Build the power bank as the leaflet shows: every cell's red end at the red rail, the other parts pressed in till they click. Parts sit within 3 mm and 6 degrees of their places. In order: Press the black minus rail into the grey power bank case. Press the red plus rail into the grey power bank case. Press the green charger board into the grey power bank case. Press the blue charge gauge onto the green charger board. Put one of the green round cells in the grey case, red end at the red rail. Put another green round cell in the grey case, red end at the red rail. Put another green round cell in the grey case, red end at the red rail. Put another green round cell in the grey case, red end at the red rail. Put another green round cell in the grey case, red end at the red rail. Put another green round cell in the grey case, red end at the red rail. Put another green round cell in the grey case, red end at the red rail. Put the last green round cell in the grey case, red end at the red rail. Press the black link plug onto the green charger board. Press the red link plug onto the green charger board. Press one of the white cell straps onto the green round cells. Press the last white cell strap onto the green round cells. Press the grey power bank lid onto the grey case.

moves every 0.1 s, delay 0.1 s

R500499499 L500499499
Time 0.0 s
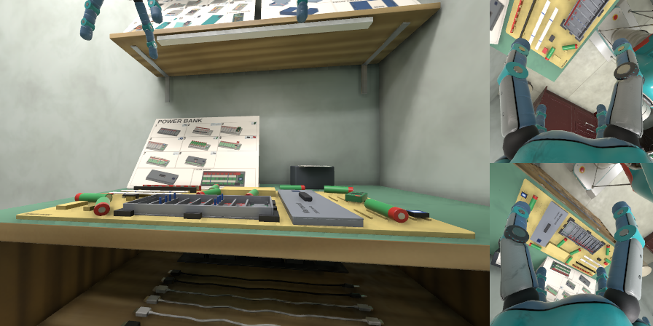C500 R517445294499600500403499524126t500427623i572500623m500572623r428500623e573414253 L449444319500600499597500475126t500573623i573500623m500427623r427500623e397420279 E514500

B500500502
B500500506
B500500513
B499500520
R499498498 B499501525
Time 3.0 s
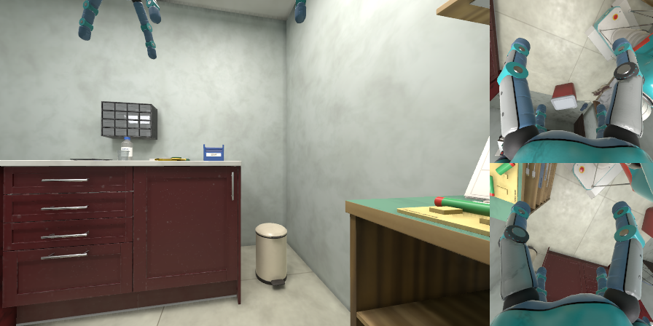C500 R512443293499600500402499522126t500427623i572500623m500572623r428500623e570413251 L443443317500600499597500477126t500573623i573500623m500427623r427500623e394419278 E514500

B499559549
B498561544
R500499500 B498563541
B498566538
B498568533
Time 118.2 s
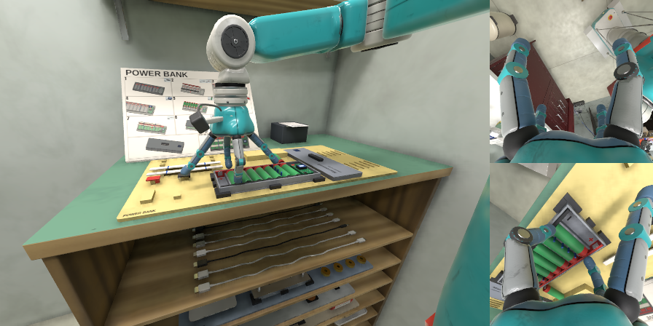C521 R495533336499600501469499595060t500463623i593500611m500537623r405500609e564464352 L397436240501600500574500567126t500573623i573500623m500427623r427500623e399416177 E459521

hold
hold
hold
hold
hold
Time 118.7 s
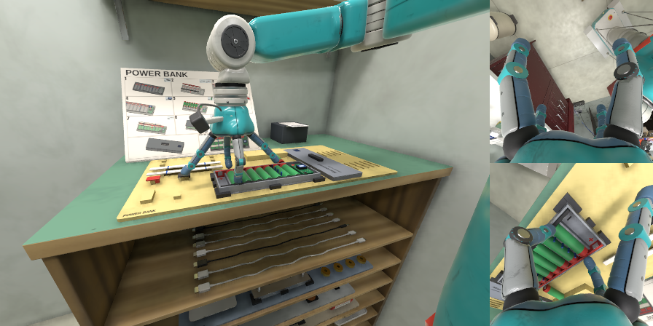C521 R495533336499600501469499595060t500463623i593500612m500537623r404500608e564464352 L397436240501600500574500567126t500573623i573500623m500427623r427500623e399416177 E459521

hold
hold
hold
R501498500
R503491503500501500500
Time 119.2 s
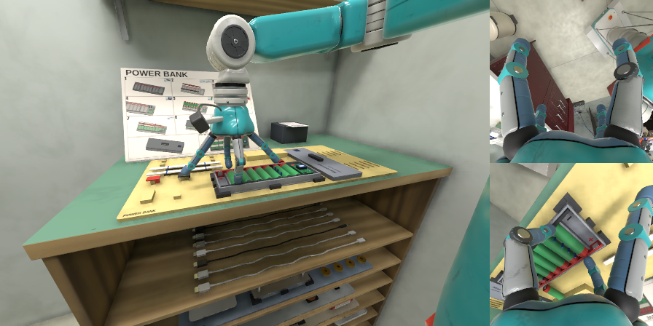C521 R495533336499600501469499595060t500463623i593500612m500537623r404500608e564464352 L397436240501600500574500567126t500573623i573500623m500427623r427500623e399416177 E459521

R507484507t500498500m500502500
R516485516500502500500
R526490526500504500500
R534495534500505500500
R538498539500506500500
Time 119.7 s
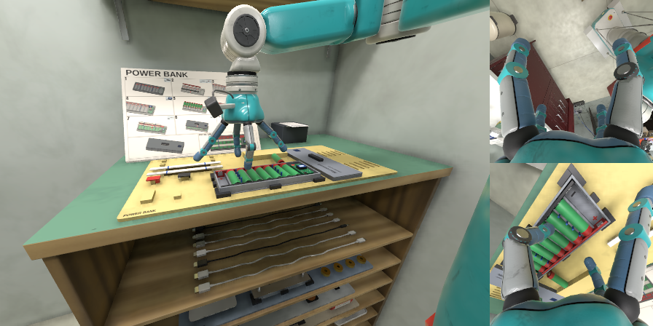C520 R501527344499600501473499596064t500461623i593500612m500538623r404500608e572461350 L397436240501600500574500567126t500573623i573500623m500427623r427500623e399416177 E459521

R539500540500506500500
R537501537500505500500
R531501531500504500500
R523500524500503500500e513494493
R513499513500502500500e504496497
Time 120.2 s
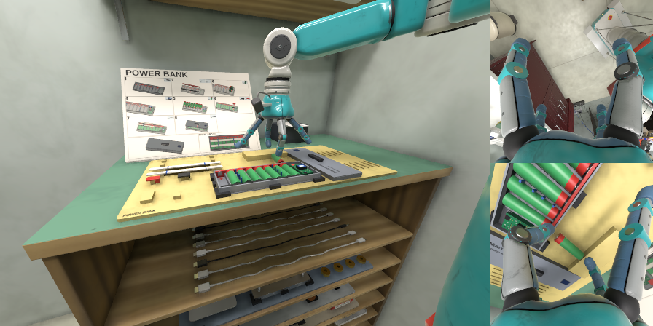C521 R520528364499600500482499598064t500461623i593500612m500539623r404500608e589460345 L397436240501600500574500567126t500573623i573500623m500427623r427500623e399416177 E459521

hold
R501499500
hold
hold
R500503500
R499508500501499499500
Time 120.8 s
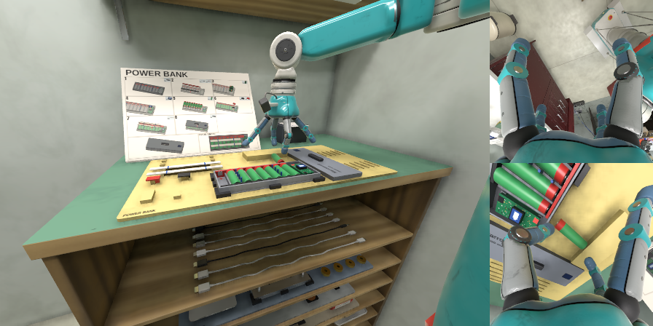C521 R524528368499600500484499599064t500461623i593500612m500539623r404500608e591458344 L397436240501600500574500567126t500573623i573500623m500427623r427500623e399416177 E459521

R500509499
R500508499
R500507499
R500505500
hold
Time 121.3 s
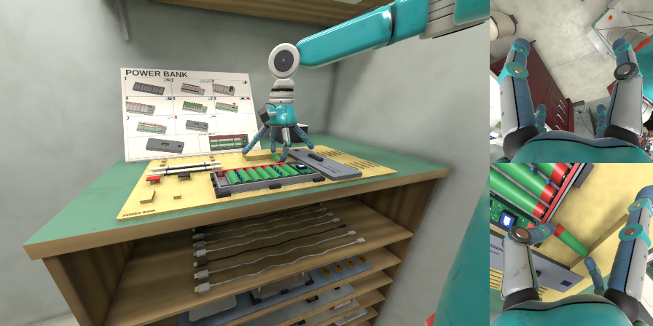C521 R523533368500600501483499599064t500461623i593500612m500539623r404500608e589460345 L397436240501600500574500567126t500573623i573500623m500427623r427500623e399416177 E459521

R501500499
R501500499t500504500m500496500
Rt500505500
hold
Rt500499500m500496500
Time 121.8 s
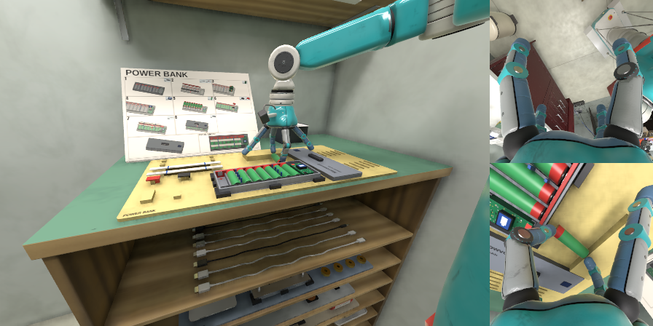C520 R523534368500600502483498599059t500465623i593500612m500537623r404500608e589460345 L397436240501600500574500567126t500573623i573500623m500427623r427500623e399416177 E459521

Rm500495500
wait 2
Rt500504500i503500497
Rt500508499i501500499m500491498r503500502
Rt500509498i499500501m500489497r505500504
Rt500506498i498500501m500491498
Rt500505499i498500501m500491498r503500503
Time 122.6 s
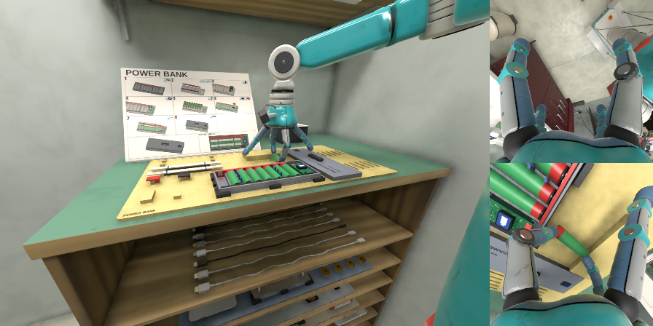C520 R523533368500600502483498599052t500468622i591500613m500533622r406500610e589460345 L397436240501600500574500567126t500573623i573500623m500427623r427500623e399416177 E459521

R500499499i498500501m500490498r504500503
Rt500506499i494500504m500488497r505500504
Rm500487497r506500504
R501499499t500507498i494500504r506500504
Ri494500503r506500504
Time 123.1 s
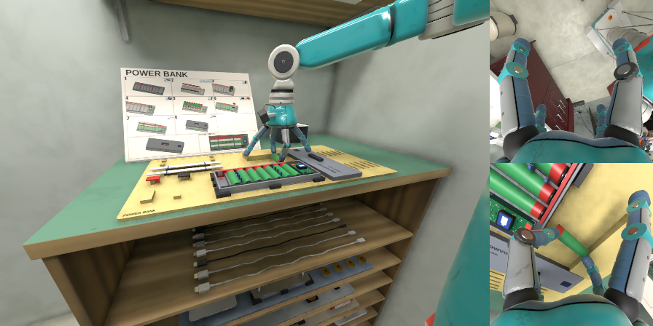C521 R523533368500600501483499599050t500469622i586500616m500533623r412500615e589460345 L397436240501600500574500567126t500573623i573500623m500427623r427500623e399416177 E459521

R501498499i494500503r506500503
R501491499i495500503r506500503
R500483499500499500500i495500503r506500503
R497479497500492500500
R494479494500484500500i498500501r504500502
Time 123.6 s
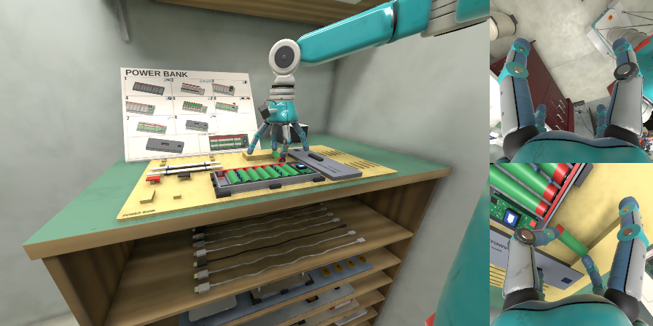C521 R523530368500600501482499598050t500469622i578500621m500532623r421500620e590459344 L397436240501600500574500567126t500573623i573500623m500427623r427500623e399416177 E459521

R492483492500478500500
R491490491500474500500
R489495489500469500500
R487498488500465500500
R486499486499462500500
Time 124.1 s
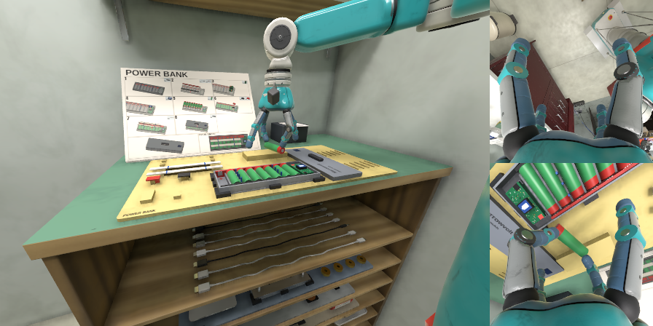C521 R519523363500600501442499582050t500469622i576500622m500532623r424500622e588458345 L397436240501600500574500567126t500573623i573500623m500427623r427500623e399416177 E459521

R486499485499460500500e490499504
R485498485500458500500
R484498484500455500500
R484499484500454500500
R484499483500453500500
